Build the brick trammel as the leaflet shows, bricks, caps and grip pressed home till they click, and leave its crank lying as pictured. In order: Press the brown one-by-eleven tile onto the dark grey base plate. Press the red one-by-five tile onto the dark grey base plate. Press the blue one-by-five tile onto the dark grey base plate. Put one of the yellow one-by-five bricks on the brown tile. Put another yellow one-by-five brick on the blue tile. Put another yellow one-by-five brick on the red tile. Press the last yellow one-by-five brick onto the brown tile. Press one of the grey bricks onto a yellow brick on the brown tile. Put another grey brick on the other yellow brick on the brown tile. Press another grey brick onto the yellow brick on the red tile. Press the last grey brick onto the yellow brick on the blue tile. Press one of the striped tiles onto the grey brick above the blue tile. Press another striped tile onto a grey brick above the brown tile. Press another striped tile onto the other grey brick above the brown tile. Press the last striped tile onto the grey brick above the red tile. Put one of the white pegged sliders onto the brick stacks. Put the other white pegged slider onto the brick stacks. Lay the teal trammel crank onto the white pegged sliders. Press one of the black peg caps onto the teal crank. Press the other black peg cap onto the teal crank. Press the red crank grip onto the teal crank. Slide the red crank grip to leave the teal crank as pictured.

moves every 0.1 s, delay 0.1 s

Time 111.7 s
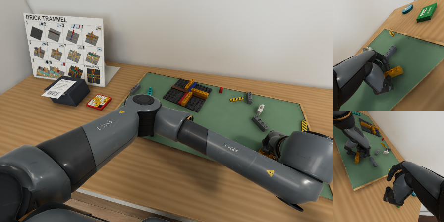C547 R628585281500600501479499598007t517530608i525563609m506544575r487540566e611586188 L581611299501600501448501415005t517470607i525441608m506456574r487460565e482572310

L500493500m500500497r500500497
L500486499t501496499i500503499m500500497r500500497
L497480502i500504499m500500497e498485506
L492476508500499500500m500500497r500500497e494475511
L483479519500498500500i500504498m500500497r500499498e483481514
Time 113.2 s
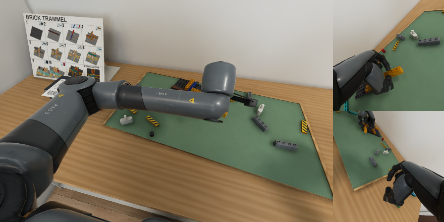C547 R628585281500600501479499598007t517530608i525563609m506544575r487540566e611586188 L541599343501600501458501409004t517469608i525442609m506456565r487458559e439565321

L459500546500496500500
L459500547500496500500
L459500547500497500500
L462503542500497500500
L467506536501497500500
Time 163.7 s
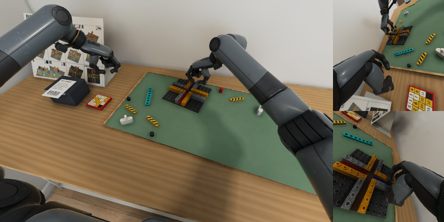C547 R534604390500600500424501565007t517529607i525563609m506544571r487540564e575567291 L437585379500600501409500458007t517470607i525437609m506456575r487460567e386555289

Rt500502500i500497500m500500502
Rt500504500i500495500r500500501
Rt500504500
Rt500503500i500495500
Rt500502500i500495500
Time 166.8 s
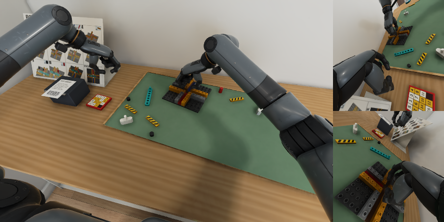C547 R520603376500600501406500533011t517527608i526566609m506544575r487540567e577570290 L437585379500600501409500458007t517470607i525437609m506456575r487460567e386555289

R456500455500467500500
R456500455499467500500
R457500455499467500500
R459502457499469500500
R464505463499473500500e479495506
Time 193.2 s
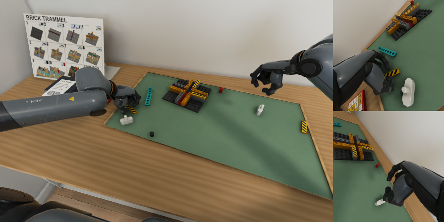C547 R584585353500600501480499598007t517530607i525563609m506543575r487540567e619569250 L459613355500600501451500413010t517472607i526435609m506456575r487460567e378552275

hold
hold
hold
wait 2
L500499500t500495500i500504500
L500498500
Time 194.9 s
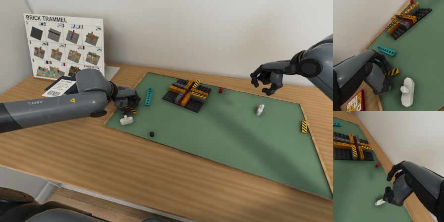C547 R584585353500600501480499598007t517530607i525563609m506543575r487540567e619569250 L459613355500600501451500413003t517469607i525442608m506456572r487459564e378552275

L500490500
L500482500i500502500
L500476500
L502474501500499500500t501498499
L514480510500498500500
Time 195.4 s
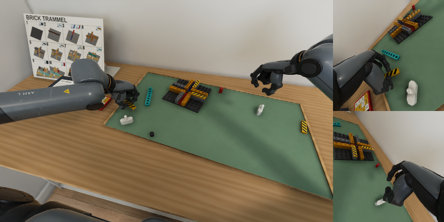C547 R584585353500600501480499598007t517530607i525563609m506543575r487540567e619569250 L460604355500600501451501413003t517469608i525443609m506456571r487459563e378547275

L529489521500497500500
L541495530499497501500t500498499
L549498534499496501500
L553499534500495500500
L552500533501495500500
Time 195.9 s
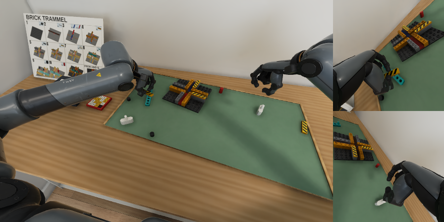C547 R584585353500600501480499598007t517530607i525563609m506543575r487540567e619569250 L482600370499600499458499409003t517469608i525443609m506456571r487459563e397568300

L550500534501496500500
L549500534500496500500
L546503532500495500500
L541506529501496500500
L528509520501497500500
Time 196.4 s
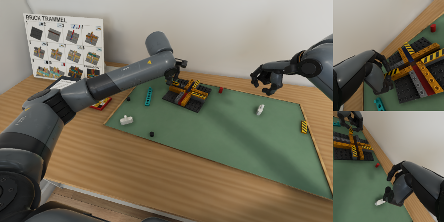C547 R584585353500600501480499598007t517530607i525563609m506543575r487540567e619569250 L506601386498600498465497406003t517469608i525443609m506456571r487459563e421571315

L514510512
L504507506
hold
hold
hold
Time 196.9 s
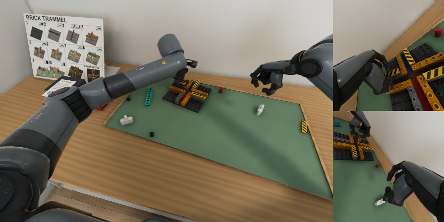C547 R584585353500600501480499598007t517530607i525563609m506543575r487540567e619569250 L512604391498600499466498406003t517469608i525443609m506456571r487459563e431572318

L499503499
L499505498
L499504498
L500503499e498498500
L500503499
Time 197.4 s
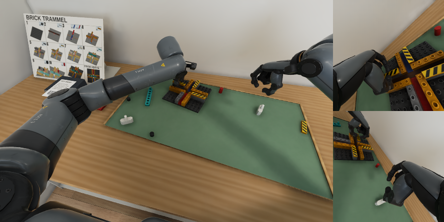C547 R584585353500600501480499598007t517530607i525563609m506543575r487540567e619569250 L512606390498600499466498406003t517469608i525443609m506456571r487459563e430573317

L500502500
hold
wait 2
L500500500t500499500i500501500
L500500500500499500500t500501500i500499500
Lt500502500i500498500
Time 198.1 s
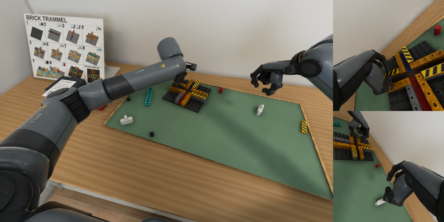C547 R584585353500600501480499598007t517530607i525563609m506543575r487540567e619569250 L512606390498600499467498406003t517469607i525443609m506456571r487459563e430572318

L499497499501500499500t500503500i500497500
L498495499502500498500t500503500i500496500
L498496500t500501500i500496500m500500502r500500502
Lm500500503r500500503
Lt500499500
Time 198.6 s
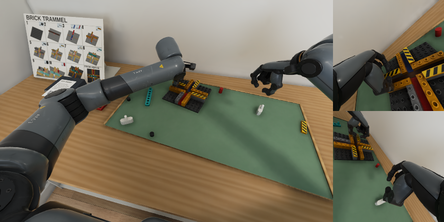C547 R584585353500600501480499598007t517530607i525563609m506543575r487540567e619569250 L512605390500600501467501405008t517471607i525438609m506456572r487459564e429572317

Lm500500502
Lt501498500i500503500r500501501
Lt500495500i499505500
hold
Li500505500
Lt500498500i499505500
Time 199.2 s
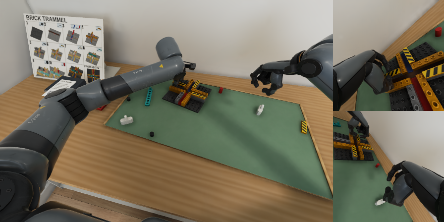C547 R584585353500600501480499598007t517530607i525563609m506543575r487540567e619569250 L512605390500600500467500405002t517467607i525441609m506456574r487460567e429572317

Lt500498500i499505500
Lt500497500i499505500
Lt500496500i499504500
Lt500496500
L500504500t500496500
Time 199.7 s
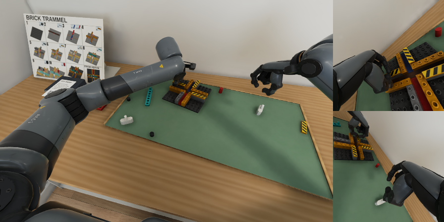C547 R584585353500600501480499598007t517530607i525563609m506543575r487540567e619569250 L512605390500600500467500406000t517464608i524448609m506456575r487460567e429572317

L499509500500501500500t500496500
L498512500t501500500i500501499
L498516500t501495497i499506496m500500499r500499499
L498515501t502491495i499511493m500500497r500500497
Lt503486493i499514491
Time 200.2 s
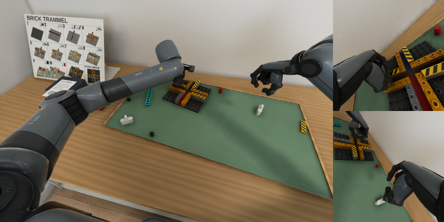C547 R584585353500600501480499598007t517530607i525563609m506543575r487540567e619569250 L512607391501600501466502406000t517460606i524450607m506456574r487460566e428574317

Lt503487494m500500497r500500497
Lm500500497r500500497
L498512500i499512493m500500497r500500497
Lm500500497r500500497
R501501502500499500500 L498511500i499511493
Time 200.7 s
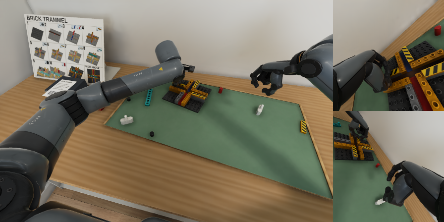C547 R584585353500600501480499598007t517530607i525563609m506543575r487540567e619569250 L512607391501600501466502406000t517460605i524451607m506456569r487460561e428574317

R507504499500497500500 L499503500t502493497i499505496m500501500r500500501
R514508495500495500500 L499495499t501503500i500494500m500500504r500500504
R525512489500490500500e508497480 L494489497500501501500t501510502i501487502m500500506r500500506
R536516482500486500500 L486485492t501511502i501487502m500500506r500500505
R543519478500483500500 L470489484500503500500
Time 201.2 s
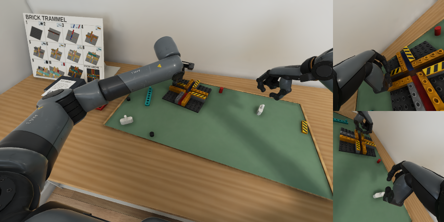C547 R593589349500600501468499595007t517530607i525563609m506543575r487540567e621568244 L510604389500600501466500406000t517464606i525443608m506456572r487460565e427572316

R547521477500482500500 L456494478500504500500e453495481
R548522477500481499500 L447495473500505500500
R549521477500480499500 L442493470500506500500
R547516478500482500500 L441491470499506500500
R541512481500484500500 L442490470499506501500
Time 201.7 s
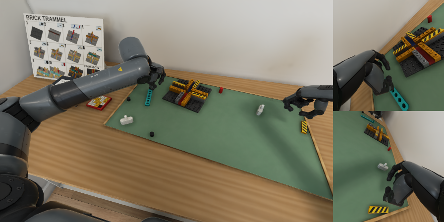C547 R619601336500600501437499578007t517530607i525563609m506543575r487540567e624569233 L484599376501600502458502409007t517470608i525437609m506457575r487460566e402569304

R527512488500488499500 L442490470499505501500
R514513494500492499500e499501503 L444490471499505500500e461445445
R505508497e499503502 L455492476499505500500
Re500501501 L468493482
L475495486499503500500
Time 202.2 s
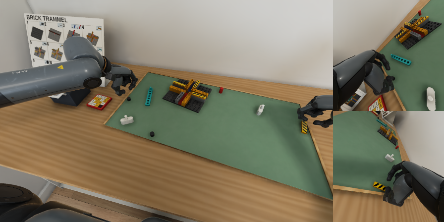C547 R630606332500600502426499567007t517530607i525563609m506543575r487540567e623570234 L456594362500600502450502414007t517470608i525437609m506457575r487460566e380546278

R500501501 L476496487499503500500e518425472
L468495482499504501500e526430467
L453490477499504500500
L444488473499504500500
L443488471500505500500
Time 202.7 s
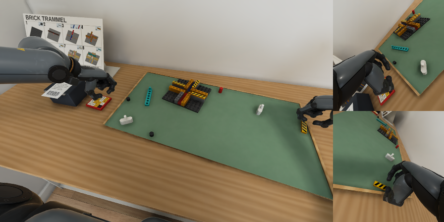C547 R630606332500600501426499567007t517530607i525563609m506543575r487540567e623570234 L432589350500600501443501418007t517470608i525437609m506457575r487460566e389507253

L445490471499506500500
L448490473499506500500e494513463
L458492477499505500500e492518470
L471495483498504500500e494514482
L483498491
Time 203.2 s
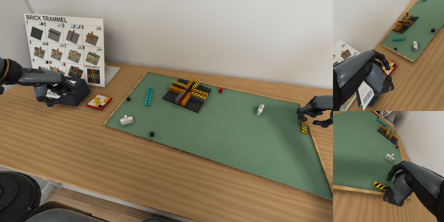C547 R630606332500600501426499567007t517530607i525563609m506543575r487540567e623570234 L408585337501600502437502422007t517470608i525437609m506457575r487460566e388513234

L494499497
hold
L500500500
hold
R500503499t500498500i500501500
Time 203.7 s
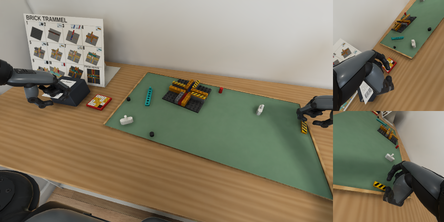C547 R630606332500600501426499567007t517530607i525563609m506543575r487540567e623570234 L406585336500600501436501423007t517470608i525437609m506457575r487460566e387513233

R499509499499500500500
R499512499
R499512499499500499500i500501500
R499510499
R500507499
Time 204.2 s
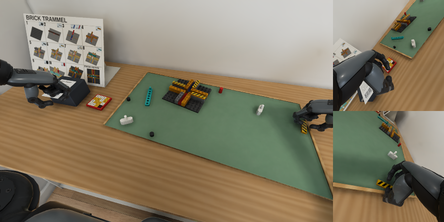C547 R629611331501600500426501567009t517528607i526564609m506543575r487540567e623571234 L406585336500600501436500423007t517470608i525437609m506457575r487460566e387513233

R500504500
hold
R500500500
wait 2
Rt500505500i500495500
hold
Ri500495500
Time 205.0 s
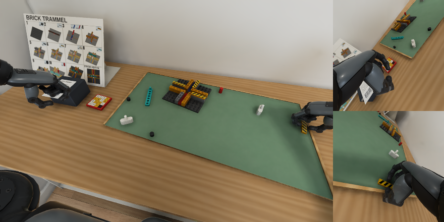C547 R629613331501600500426501567009t517528607i526564609m506543575r487540567e623572234 L406585336500600501436500423007t517470608i525437609m506457575r487460566e387513233

Ri500495500
Ri500495500
Rt500499500i500497500
Rt500499499i500499498m500500499r500500499
Rm500500498r500500498
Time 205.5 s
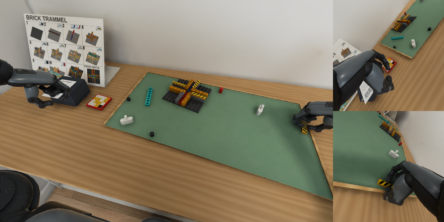C547 R629613331501600500426501567002t517532608i525557610m506543575r487540567e623572234 L406585336500600501436500423007t517470608i525437609m506457575r487460566e387513233

Rt501503499i500498499m500500497r500500497
R500499500
R500498500t500502500i500497500m500500498r500500498
R500497500
R500493500
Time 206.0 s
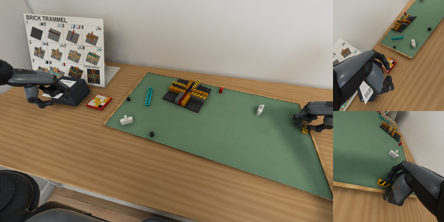C547 R629613331501600500426501567002t517532608i525558609m506543572r487540564e623572234 L406585336500600501436500423007t517470608i525437609m506457575r487460566e387513233

R499486500
R490478503
R475471508
R460474513499500500500
R448486517499499500500
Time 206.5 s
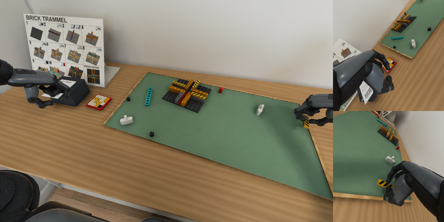C547 R624603333501600500426501567002t517531608i525557609m506543571r487540563e623569235 L406584336500600501436500423007t517470608i525437609m506457575r487460566e387513233

R442496520
R440500521
R440501520500500500500
R439500520
R440500520500499499500
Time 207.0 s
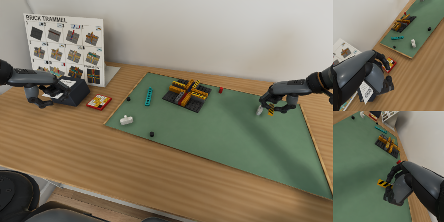C547 R593600343501600499425502566002t517531608i525557609m506543571r487540563e620573245 L406585336500600501436500423007t517470608i525437609m506457575r487460566e387513233

R441500520e485504530
R440500520e483502531
R441500520
R441500520
R441500519500499500500
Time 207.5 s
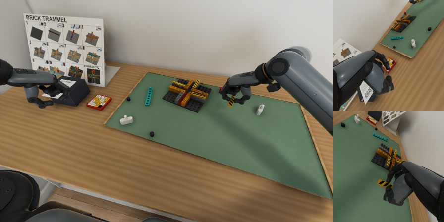C547 R559600355502600498425503566002t517531608i525557609m506543571r487540563e610575262 L406584336500600501436500423007t517470608i525437609m506457575r487460566e387513233

R440500519
R440500520
R443501519
R447503518501500500500
R458506514
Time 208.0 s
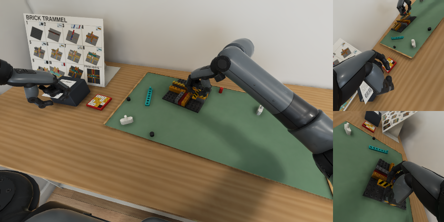C547 R526600366502600498424503565002t517531608i525557609m506543571r487540563e592574281 L406585336500600501436500423007t517470608i525437609m506457575r487460566e388513233

R474510509
R488509505
R497505502500500500500
hold
hold
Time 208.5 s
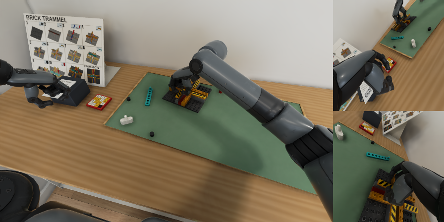C547 R513603370503600498424504565002t517531608i525557609m506543571r487540563e582574286 L406585336500600501436500423007t517470608i525437609m506457575r487460566e387513233

hold
R499501498501500500500
R498503497502501500500
R499504498
R500502500
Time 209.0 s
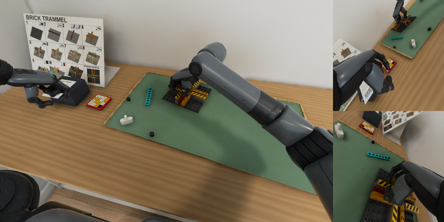C547 R512605370503600500424502565002t517531608i525557609m506543571r487540563e583576286 L406584336500600501436500423007t517470608i525437609m506457575r487460566e387513233

R500502501
R500502500
hold
hold
Rt500501500i500499499
Rt501500500i500499500
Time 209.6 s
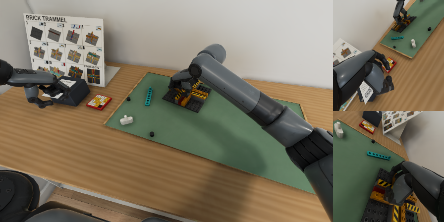C547 R512605370503600500424502565002t517531608i525557609m506543571r487540563e583576285 L406585336500600501436500423007t517470608i525437609m506457575r487460566e387513233

Rt500499500i500501500
Rt500498500i500502500
R502497500500500502500t499497500i500503500
R503494501501500503500t500496500i501506500m500500501r500500501
Rt500499500m500500502r500500502
R500499499500500501500t500501500m500500503
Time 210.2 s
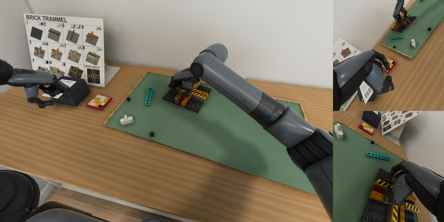C547 R513604370501600500424500566007t517528608i525560609m506543571r487540563e583576285 L406585336500600501436500423007t517470608i525437609m506457575r487460566e387513233

Rt500502500i500501500r500500502
R500500500
Rt501503500i500497500r500500501
Rt500505500i499495500r500500501
Ri499495500
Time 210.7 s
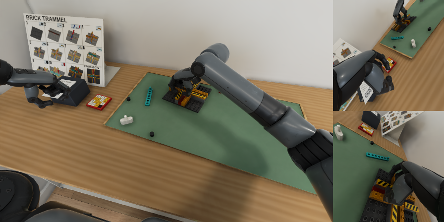C547 R513604370500600500424500566006t517530608i525562609m506543574r487540566e584576285 L406585336500600501436500423007t517470608i525437609m506457575r487460566e387513233

Rt500503500i499494500
Rt500502500i499494500
Rt500502500i499494500
Rt500503500i499495500
Rt500504500
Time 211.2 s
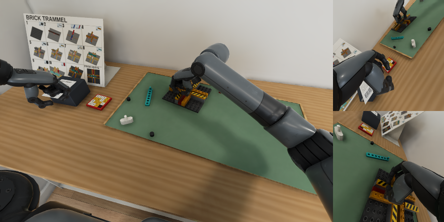C547 R513604370500600500424500566000t517535608i524553610m506543574r487540567e583576285 L406585336500600501436500423007t517470608i525437609m506457575r487460566e387513233

R500501500t500505499i500498499
R500505500t500505499
R501509500t500502499
R501511500t501503498i500496497r500500499
R502514500t502507496i499491494m500500497r500500497
